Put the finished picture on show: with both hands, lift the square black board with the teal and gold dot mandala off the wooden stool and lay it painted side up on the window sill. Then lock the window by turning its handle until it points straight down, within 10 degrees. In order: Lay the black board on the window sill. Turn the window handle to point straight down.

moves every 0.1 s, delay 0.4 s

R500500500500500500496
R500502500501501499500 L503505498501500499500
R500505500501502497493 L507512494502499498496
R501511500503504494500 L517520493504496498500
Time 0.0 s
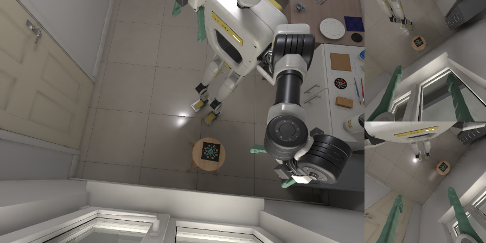C574 R504652382500600500564500423124e490618456 L569666262500600500564500423124e575624337

R501516499505506492496 L528526495506494498496
R503521499506508489500 L542529503508492498500
R504524500507510487497 L555528514510489499496e526492495
R504527502508511486500 L564524526511487500500
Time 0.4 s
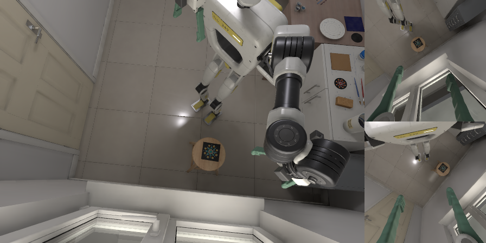C574 R504654382504600502561499421117e488618455 L572670260502600503566501425120e576625334

R504528502508511486496 L568521535512487501496
R503527501507511485500 L569522539513487499500e530490502
R503528499508512485496 L568525540515488496495e522495498
R503529498508512486500 L566528540518490492500
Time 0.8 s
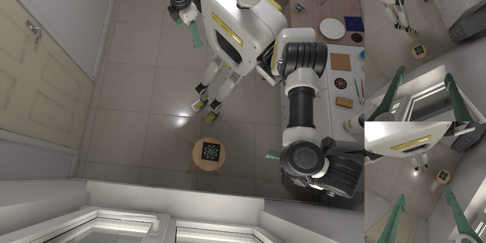C574 R506665382523597511549498413110e479623454 L594682265501599517576510436112e586623331

R503529497508511487496 L565529541520492488495
R502529497508511487500 L560526542522493485500e474524474
R503528497508511487500 L552519541523494482500e462534469
R503528498508511488496 L542512539523495481496e455545465
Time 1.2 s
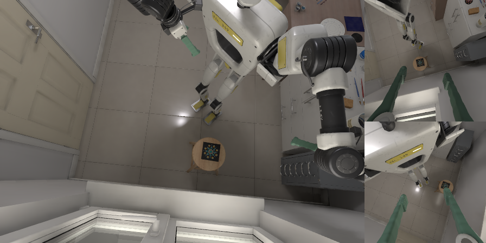C574 R508678382547587516531501405100e469629453 L626694285501591541588519456101e596620330

R502528497508510489500 L532506536523496480500e452553466
R503527496507510489495 L524502532523497480497e454559469
R504525496507509490500 L516498526521498481500e457563473
R503524497507509492500 L510496520519498483500e463565478
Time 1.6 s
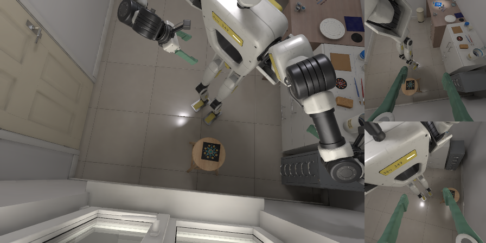C574 R509690381565574517517509402094e461636452 L647702302515571569595510469094e584634317

R503524497506508492496 L506495517518499484496e467570481
R503522497506508493500 L503494514518499485500e472572485
R503523496506508493500 L499494510518499486500e478574489
R504523496506507493495 L498494508518499486496e484576493
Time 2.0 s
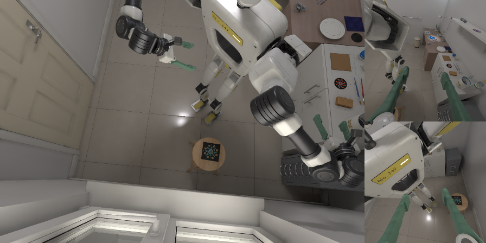C574 R510701379576563515505518402087e455643451 L653701313526541587596494474089e567659305

R504522495506507493500e488517497 L497495506517499487500
R504522496506507493500e486519500 L495495504517499488500
R503522496506507494500e484520503 L494494502517499488500
R502522496506508494495 L493495500517499488496e506577509
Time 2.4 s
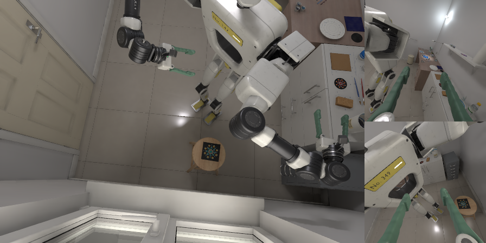C574 R512710378583554512498525403080e451649449 L653699317530515594595483473083e557690300

R503522497506507494500 L492497498517499488500
R503520496505507494500e488521502 L490497497516499489500
R503520496505507494496e486524504 L490497496515498489497
R503521497506507494500e487525503 L489498495515497489500
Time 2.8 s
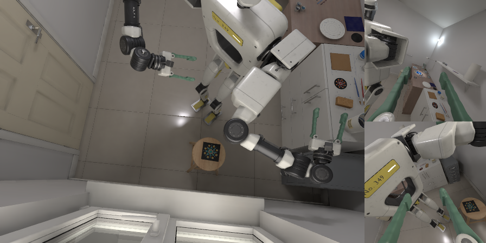C574 R513720376589544508491535407075e445658449 L651697318528485595591474469079e557724302

R503522496506507494500e488525502 L488500493516497489500
R503519496505507495500e489524505 L487500492516497489500
R503521496505507495495e489526505 L486501492516497489496
R503520496505507494500 L485502493515496489500
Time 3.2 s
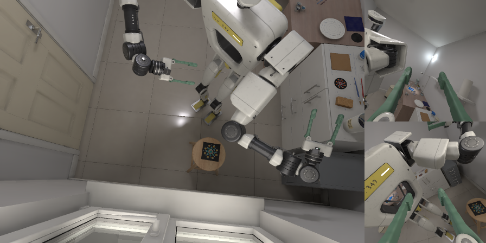C574 R515730374594534501485545412071e439668450 L645696316520457588587466463076e567754310

R502521497506507494500 L484505492514495488500
R502520497506507494500 L484506491514495488500
R503520496505507495496 L483507490514495488495
R503520496505507495500 L482508490513494488500e563523533
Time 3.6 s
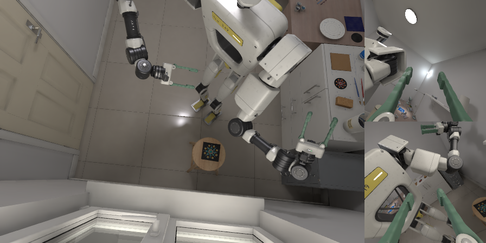C574 R516737373596527495481552417066e435679452 L640696313510438578583462459072e585777324

R503520497505507495500 L482510491512493488500e566515531
R502520497506507494500 L481512491512493488500
R502519496505507494495 L481513491511493487496
R502520496505507495500e496529507 L481515491511493486500
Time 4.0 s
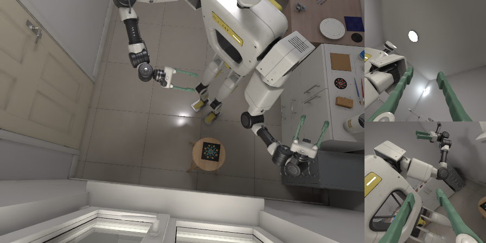C574 R517746371597520487477561424062e432689452 L633699308492423564579457457067e610791339

R503520496505507495500e496531510 L480518490510492486500
R503521497506507495500e497530509 L479519491510492486500
R502521496506507494496e499527506 L479521491509491486495
R502521496506507494500 L478524491508491485500
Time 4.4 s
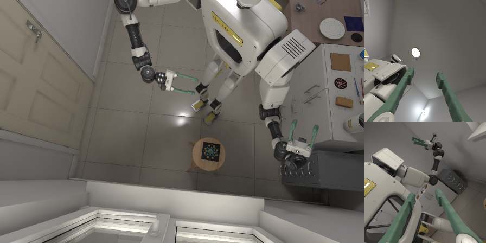C574 R518754370597513479476568431057e430700454 L625705304472417548575450457063e639792353

R502521496505507495500 L478527491507491484500
R503522496506508495495 L478529491507491483495e558450505
R503523496506508494500 L477533491506490482500e552446502
R503525496506509493500 L475539491505489481500e546444497
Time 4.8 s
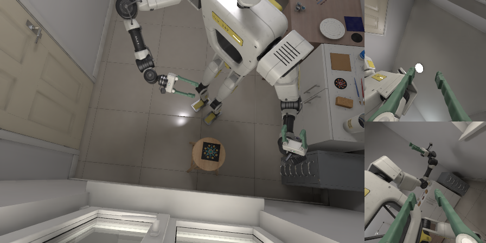C574 R519763368595507470475576440053e430712457 L615714301450419532569441459058e668780361

R502526495507509493495 L474542491504488479494e537443495
R503530495508510492500 L471551490503487476500e531445493
R503532494509512492496 L469560490502487473494e524446487
R503537495510513491500 L468570491500487470500e517445477
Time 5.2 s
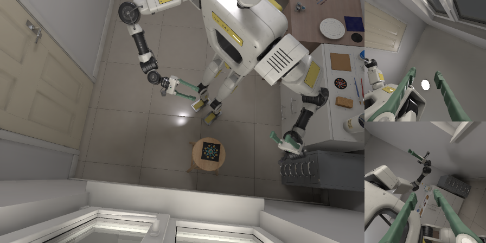C574 R520773366591502460476583450048e431723460 L606728297428433516558428462053e690758362

R503538494510513491495 L468576492497487467494
R505542494511514490500 L469582492496487466500e503466472
R503535492510515491496 L471579492494488468494e499489485
R504540495511514490500 L475583494494490467500e494498481
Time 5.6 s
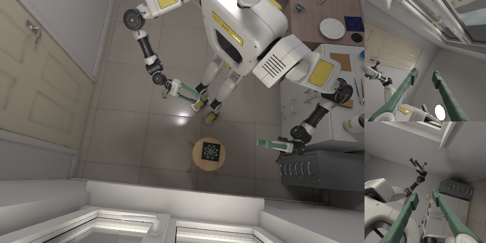C574 R521786364584498445480591465039e434738464 L593753292407464499535412469041e700736356

R505541495511514490500 L477584496494491466500e489499471
R504537494510513491500 L480578496495492469500
R502531495509512493500 L483567496495493473500
R502523496507509494500 L489551497496494478500
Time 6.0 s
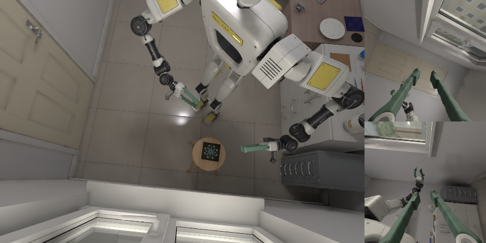C574 R523803361571496429488598483030e442755469 L580788290402509483495403478030e700729346

R502517498505506496500 L493535499497496484500
R501509499503504498500 L497520500499498491500
R500504500 L499508500500499496500
hold
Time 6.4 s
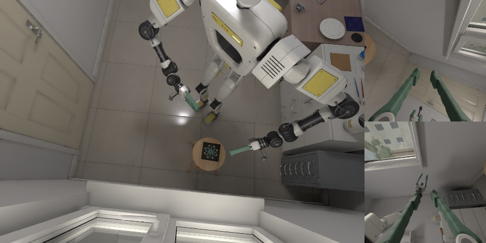C574 R525817359558499419498600498030e450767473 L573817288414543472460410483030e694734336

hold
hold
R501501500 L500501500
R501505501 L500504500
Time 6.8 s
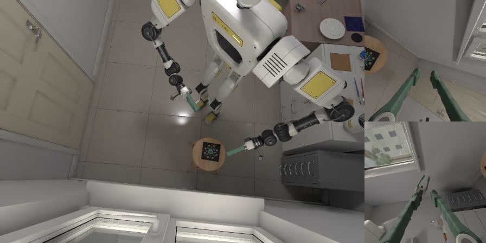C574 R525819359555500417500600500030e452769474 L572822288419550470453413483030e692736334

R501509501e501512504 L501509501e499506501
R501512501500500499500e498519507 L501512501501500499500e499509501
R502515501e496523507 L501515501e498512501
R500515500500500500500e495524505 L500516500e498514501
R500519500e495527506 L501520500e498517501
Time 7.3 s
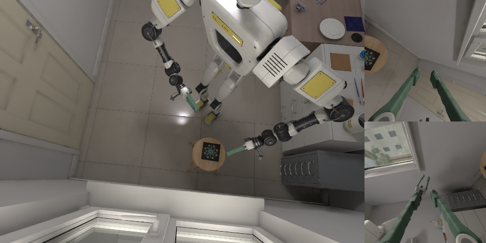C574 R525821359555500416500600500030e452771474 L573824289419550470453414483030e692737335

R500523500e496530506 L500522500e497520501
R500524500e498531505 L500524500e497522502
R500526500e499531504 L500525500e497524502
R499523499e498529504 L500523500e498523502
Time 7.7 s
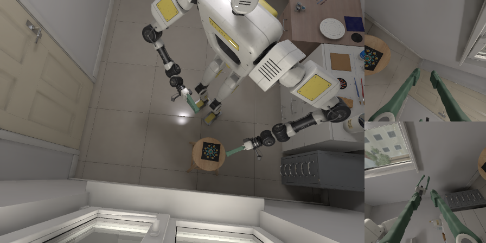C574 R526828360555500417501600501030e451782477 L573831289420552470452414482030e691743335

R499522499e498527504 L499522500e498522502
R499520500e498525503 L499521499e498520501
R500519500e498524503 L500519499e499518500
R500519500e498524503 L500519500e499518501
